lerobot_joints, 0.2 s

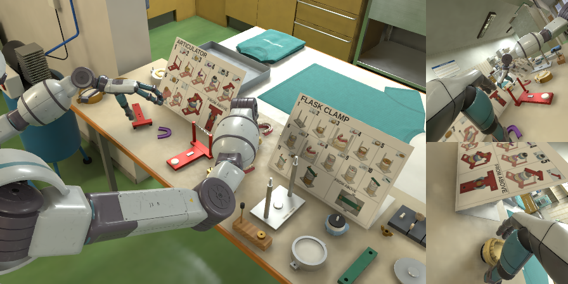R joints 79 14 -58 58 44 -52 -18, 971 -31 36, 27 -24 -93, 66 75 0, 94, tips 22 1 153, 30 115 155, 6 116 154. L joints 27 44 -1 112 83 -50 -33, 678 282 150, 39 -38 -84, -60 59 -54, 119, tips 21 14 152, 30 -130 154, 6 -130 154. Torso joints 511. Base. Camera -7 -818 1051, 53 55 -64, 72 -69 0
{"right_j1.pos": 79.3, "right_j2.pos": 14.5, "right_j3.pos": -57.7, "right_j4.pos": 58.0, "right_j5.pos": 43.7, "right_j6.pos": -52.2, "right_j7.pos": -18.2, "right_grip.pos": 79, "right_thumb_x.pos": 21.6, "right_thumb_y.pos": 0.9, "right_thumb_z.pos": 153.4, "right_index_x.pos": 30.0, "right_index_y.pos": 115.1, "right_index_z.pos": 154.7, "right_middle_x.pos": 5.8, "right_middle_y.pos": 115.6, "right_middle_z.pos": 154.5, "left_j1.pos": 27.0, "left_j2.pos": 44.3, "left_j3.pos": -1.0, "left_j4.pos": 111.6, "left_j5.pos": 82.8, "left_j6.pos": -50.5, "left_j7.pos": -33.2, "left_grip.pos": 100, "left_thumb_x.pos": 21.4, "left_thumb_y.pos": 13.5, "left_thumb_z.pos": 151.9, "left_index_x.pos": 29.9, "left_index_y.pos": -129.6, "left_index_z.pos": 153.6, "left_middle_x.pos": 5.8, "left_middle_y.pos": -130.1, "left_middle_z.pos": 154.5, "t1.pos": 510.7, "forward.pos": 0.0, "left.pos": 0.0, "turn_left.pos": 0.0}

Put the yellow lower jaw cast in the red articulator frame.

{"right_j1.pos": 79.2, "right_j2.pos": 14.4, "right_j3.pos": -57.7, "right_j4.pos": 57.8, "right_j5.pos": 43.6, "right_j6.pos": -51.9, "right_j7.pos": -18.3, "right_grip.pos": 79, "right_thumb_x.pos": 21.5, "right_thumb_y.pos": 1.1, "right_thumb_z.pos": 153.3, "right_index_x.pos": 30.0, "right_index_y.pos": 115.6, "right_index_z.pos": 154.7, "right_middle_x.pos": 5.8, "right_middle_y.pos": 115.1, "right_middle_z.pos": 153.7, "left_j1.pos": 26.9, "left_j2.pos": 44.3, "left_j3.pos": -1.0, "left_j4.pos": 111.6, "left_j5.pos": 82.9, "left_j6.pos": -50.4, "left_j7.pos": -33.3, "left_grip.pos": 100, "left_thumb_x.pos": 21.3, "left_thumb_y.pos": 13.5, "left_thumb_z.pos": 151.9, "left_index_x.pos": 29.9, "left_index_y.pos": -129.5, "left_index_z.pos": 153.6, "left_middle_x.pos": 5.8, "left_middle_y.pos": -130.0, "left_middle_z.pos": 154.5, "t1.pos": 510.8, "forward.pos": 0.0, "left.pos": 0.2, "turn_left.pos": 0.0}
